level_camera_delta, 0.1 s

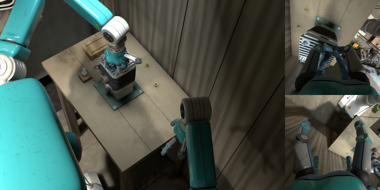R 170 1081 463, 0 100 0, -45 0 89, 126, tips 0 -73 123, 72 0 123, 0 72 123, -72 0 123. L -49 1165 789, 1 100 -1, 27 -1 -96, 6, tips 0 8 121, 10 0 121, 0 -12 121, -10 0 122. Base. Camera 1399, 3 86 50, 100 -4 0

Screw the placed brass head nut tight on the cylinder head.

R499500500m500500500 L498497502500530500494t500477482i465499468m500537465r536499466
